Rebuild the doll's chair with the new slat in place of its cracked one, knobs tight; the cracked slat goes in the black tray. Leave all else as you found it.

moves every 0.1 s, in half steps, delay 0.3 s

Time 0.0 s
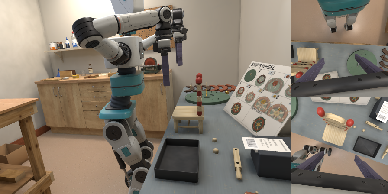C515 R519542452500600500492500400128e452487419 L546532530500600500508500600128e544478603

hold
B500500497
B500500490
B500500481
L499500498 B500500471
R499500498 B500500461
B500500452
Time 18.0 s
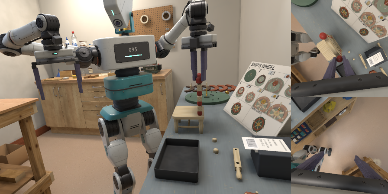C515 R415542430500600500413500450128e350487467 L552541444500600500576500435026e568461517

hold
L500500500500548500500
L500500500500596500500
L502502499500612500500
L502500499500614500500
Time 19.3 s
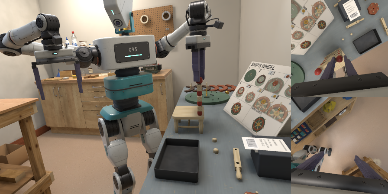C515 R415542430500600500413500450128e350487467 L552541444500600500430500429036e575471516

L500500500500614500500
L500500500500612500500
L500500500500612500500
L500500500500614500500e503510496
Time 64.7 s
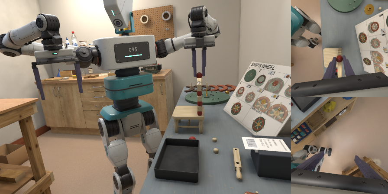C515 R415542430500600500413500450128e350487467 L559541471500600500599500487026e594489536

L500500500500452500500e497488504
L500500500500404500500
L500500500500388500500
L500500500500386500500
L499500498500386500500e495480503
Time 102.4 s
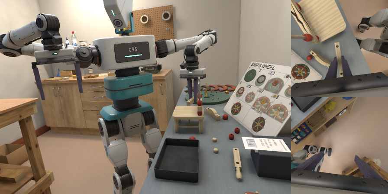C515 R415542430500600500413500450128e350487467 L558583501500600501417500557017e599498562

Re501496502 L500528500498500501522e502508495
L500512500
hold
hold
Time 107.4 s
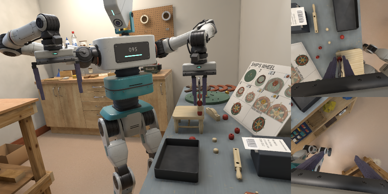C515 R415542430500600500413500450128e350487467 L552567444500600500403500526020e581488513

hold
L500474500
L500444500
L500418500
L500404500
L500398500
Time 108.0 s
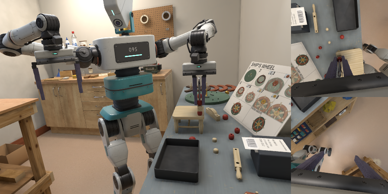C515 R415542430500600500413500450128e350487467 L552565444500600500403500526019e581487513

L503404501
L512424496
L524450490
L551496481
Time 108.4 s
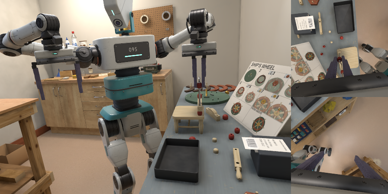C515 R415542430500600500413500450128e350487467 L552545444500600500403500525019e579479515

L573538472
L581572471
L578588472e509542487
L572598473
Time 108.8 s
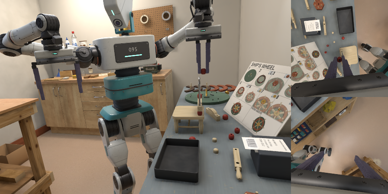C515 R415542430500600500413500450128e350487467 L558534442500600500403500526019e577477514

L565604474
L556610479
L549612482
L538616486
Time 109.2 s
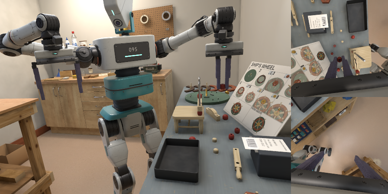C515 R415542430500600500413500450128e350487467 L575552436499600501403499525019e578486510

L528618488
L514610493
L505592497499498498500
L499564498
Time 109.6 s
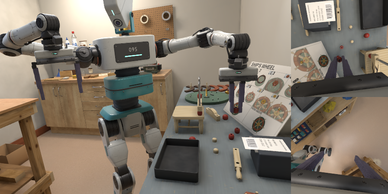C515 R415542430500600500413500450128e350487467 L586577432499600501403499525019e578501506

L499536498499500498520
L500516500
hold
hold
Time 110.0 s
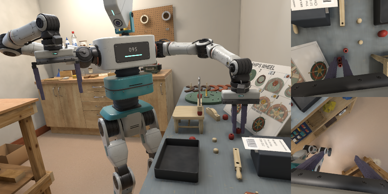C515 R415542430500600500413500450128e350487467 L588597431500600500403500525019e575512503

hold
hold
hold
hold
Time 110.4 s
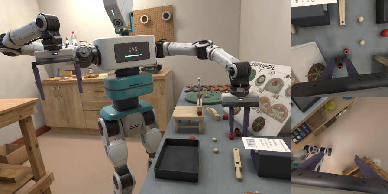C515 R415542430500600500413500450128e350487467 L588600431501600500403501525039e575513503

L500466500
L500432500
L497402504
L492388511
L485382519e516426528
L478386529501500502500
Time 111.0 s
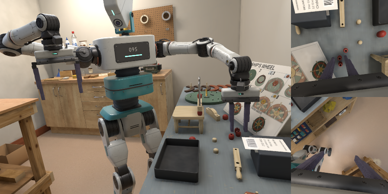C515 R415542430500600500413500450128e350487467 L588592431501600500403501525039e576509504

L472390538
L466396548
L459402556
L453408563
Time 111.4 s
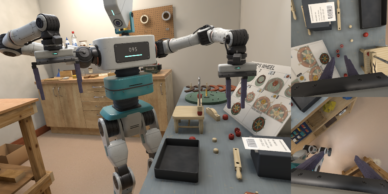C515 R415542430500600500413500450128e350487467 L585567435501600499403501525039e580494510

L450416570
L444426577
L441442583
L439462584e512474559
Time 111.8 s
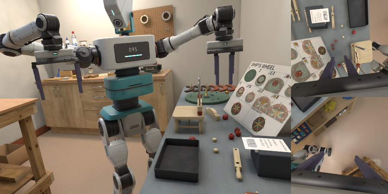C515 R415542430500600500413500450128e350487467 L576545447501600499403501525039e585482522

L450496570
L463526547
L479536526
L493528508
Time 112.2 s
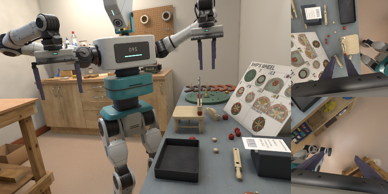C515 R415542430500600500413500450128e350487467 L564532465501600499403501525039e588475536

L498516501
hold
hold
hold
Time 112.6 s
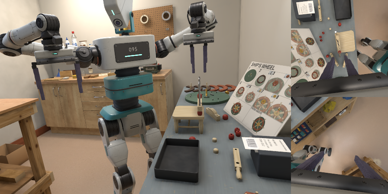C515 R415542430500600500413500450128e350487467 L559537472501600500403501525039e590476540

hold
L500524500
L502552499
L502574499
L500584500e509528496
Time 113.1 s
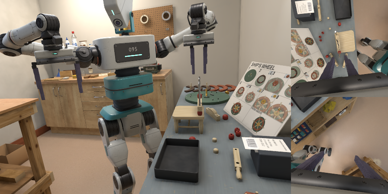C515 R415542430500600500413500450128e350487467 L559538471500600500403500525039e590477540

L500586500e508528494
L500578500e508528494
L500560500
L500540500
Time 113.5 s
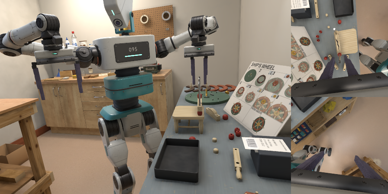C515 R415542430500600500413500450128e350487467 L559551471500600500403500525039e592482539

L500518500
hold
hold
L500500500500500500461
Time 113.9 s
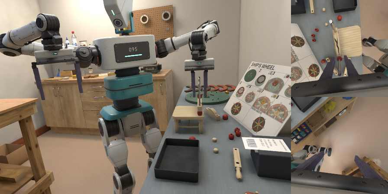C515 R415542430500600500413500450128e350487467 L559567471500600500403500525039e594487537

hold
hold
hold
hold
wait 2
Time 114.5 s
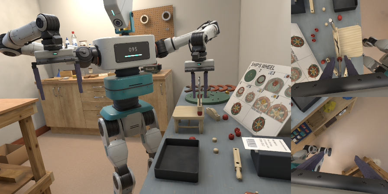C515 R415542430500600500413500450128e350487467 L559567471500600500403500525033e594488537

hold
L500474500
L500444500
L500418500
L500404500
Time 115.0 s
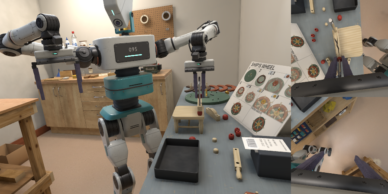C515 R415542430500600500413500450128e350487467 L559567471500600500403500525019e594488537

L500398500e486456507
L501404502
L503424510500502500500
L508450521500508500500
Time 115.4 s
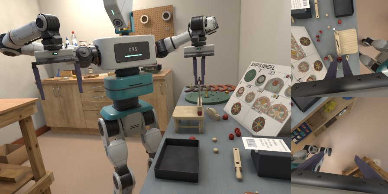C515 R415542430500600500413500450128e350487467 L559548471500600500403500525019e593482539

L519494538500522500500
L526538552500536500500
L529574559502556499500
L529594559502574499500
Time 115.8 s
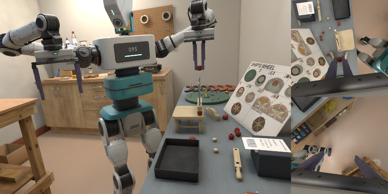C515 R415542430500600500413500450128e350487467 L560534474500600499404500528019e591476542

L527604554502584499500e520558557
L523606547500588500500e512552552
L518610540501584502500e509550545
L517614534500574500500e505548533
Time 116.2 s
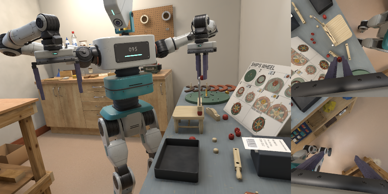C515 R415542430500600500413500450128e350487467 L567551487500600500428500570019e597486554

L513614527500554500500e504542522
L509612518500534500500e504536507
L504602509499516498500e503530492
L502586504499506498500
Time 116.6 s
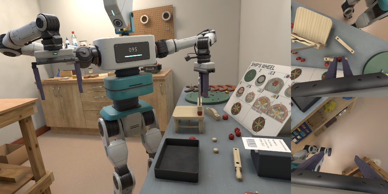C515 R415542430500600500413500450128e350487467 L571572495500600500474500597019e599498564

L500558500
L500534500500500500520
L500514500
hold
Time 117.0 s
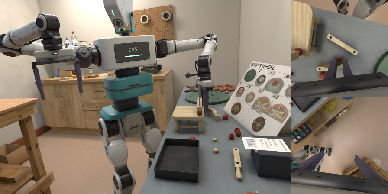C515 R415542430500600500413500450128e350487467 L572597497500600500491500600019e600504563

hold
hold
hold
hold
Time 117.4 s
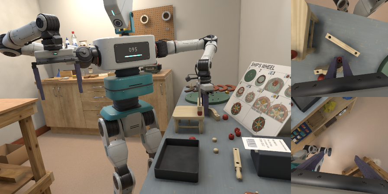C515 R415542430500600500413500450128e350487467 L572599497500600500491500600025e600506562

hold
L500466500
L502428499
L500400496
L496384491500496500500e496462511
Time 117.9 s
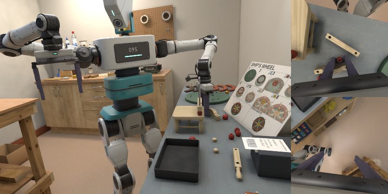C515 R415542430500600500413500450128e350487467 L572599498500600500491500600039e600506562

L493378481500482500500e496454491
L488378470500464500500
L482382460501446502500
L480386452503434501500
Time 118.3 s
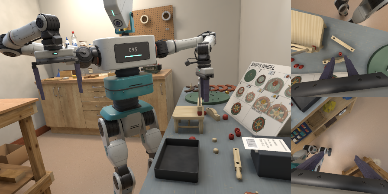C515 R415542430500600500413500450128e350487467 L572579496500600499489501599039e599500566

L478392442502426499500e482434437
L474396435500424500500
L470404426500424500500
L466418419500428500500
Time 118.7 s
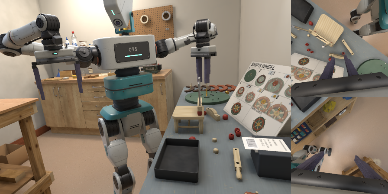C515 R415542430500600500413500450128e350487467 L568550487500600500448500585039e598490557

L466444414500440500500
L468474418498454501500
L476518438498470501500e474490448
L485552461497482499500
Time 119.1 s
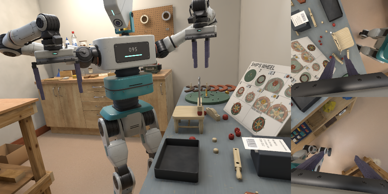C515 R415542430500600500413500450128e350487467 L561530470500600501411500545039e590475541

L493552481497492499500
L497536495
L502518499
hold
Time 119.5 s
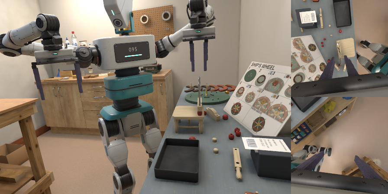C515 R415542430500600500413500450128e350487467 L556535458500600500403500525039e584473528

hold
hold
L500530500
L500562500
L502586499
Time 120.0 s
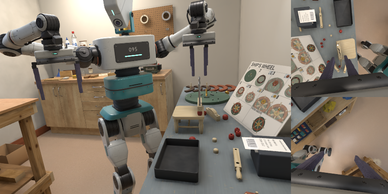C515 R415542430500600500413500450128e350487467 L556538458500600500403500525039e585475527

L500598500
L500600500e508534489
L500594500
L498572501
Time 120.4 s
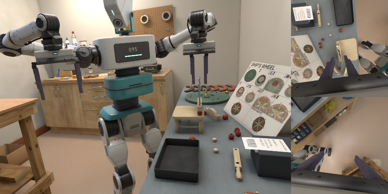C515 R415542430500600500413500450128e350487467 L556550458500600500403500525039e586479526

L500548500
L502522499
L500506500
hold
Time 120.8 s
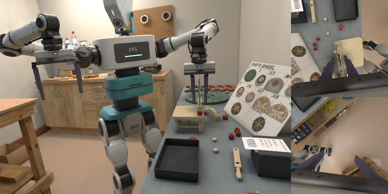C515 R415542430500600500413500450128e350487467 L556570458500600500403500525039e588487524

L500500500500500500461
hold
hold
hold
hold
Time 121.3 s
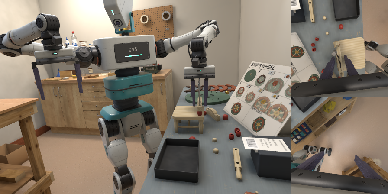C515 R415542430500600500413500450128e350487467 L556573458500600500403500525039e588488524

hold
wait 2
L500468500
L500432500
L500402500
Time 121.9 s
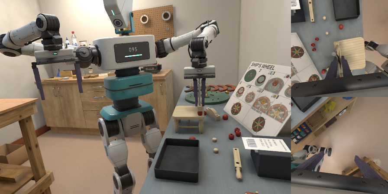C515 R415542430500600500413500450128e350487467 L556573458500600500403500525017e588488524

L500388500
L500380500e482448509
L501382502502498499500e479448508
L514392506502482499500e484456512
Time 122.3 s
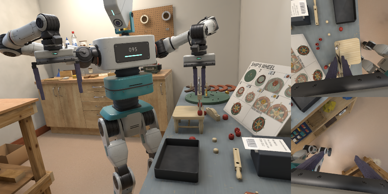C515 R415542430500600500413500450128e350487467 L556557458500600499403500525017e588483526

L531412513500462500500e490466521
L554452522500436500500e504482534
L571490530500416500500e514496542
L566514525500428500500
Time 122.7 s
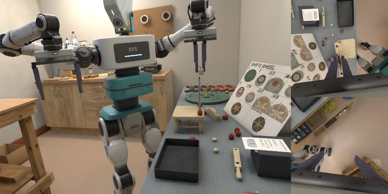C515 R415542430500600500413500450128e350487467 L558532459500600500401500516017e584473528

L547522519500452500500
L525516510502476499500
hold
hold
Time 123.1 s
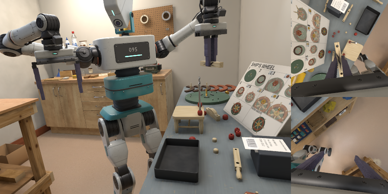C515 R415542430500600500413500450128e350487467 L570529464499600499405499468017e587471537

hold
hold
B500500494
B500500482
B500500469
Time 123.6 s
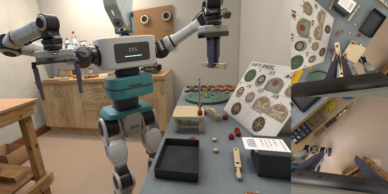C515 R415542430500600500413500450128e350487467 L573531465500600500409500458017e588472538

R497500499 L497500499 B500500458
R498500501 B500500449
R498500501 L499500498 B500500440
L499500498 B500500433
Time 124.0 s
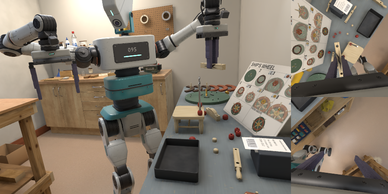C515 R409542433500600500411500455128e347487473 L569531459500600500407500463017e587472532

R498500501 B500500428
B500500425
B500500424
B500500425
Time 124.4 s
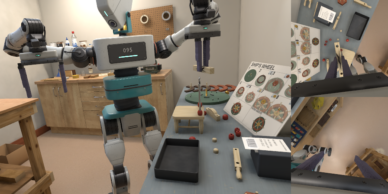C515 R393542442500600500405500469128e337487495 L556532444500600500403500477017e584472509

B500500429
L500500500498500501500 B500500435
B500500443
B500500452
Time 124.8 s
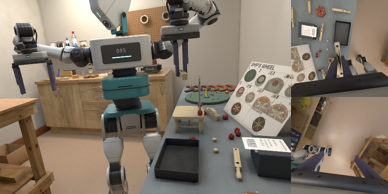C515 R370542464500600500400500494128e329487526 L528532424500600501400500503017e573472483

B500500462
L501500502 B500500474
R501500497 B500500487
L504500500
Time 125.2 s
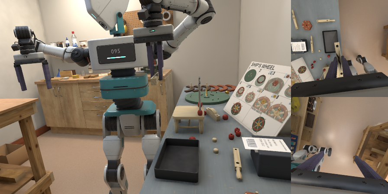C515 R358542482500600500401500512128e329487550 L506532414500600500402500521017e561472464

hold
hold
L498498501
hold
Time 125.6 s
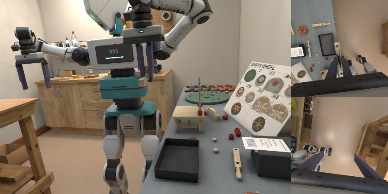C515 R355542487500600500401500517128e330487556 L500532412500600500403500526017e558472460

hold
hold
L521512480
L543526461
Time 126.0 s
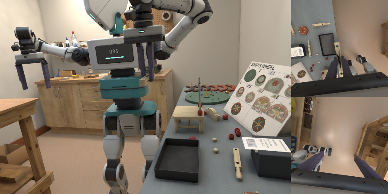C515 R356542487500600500401500517128e330487556 L500531412500600500403500526017e558472460

L559550448
L564568444
L559584448
L547596456497502499500
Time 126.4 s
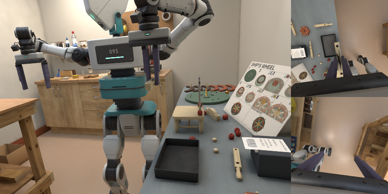C515 R356542487500600500401500517128e330487556 L506535407499600500403499526017e559474459

L537606466
L528608475e505542488
L517606485e501538488
L509600491e499536489
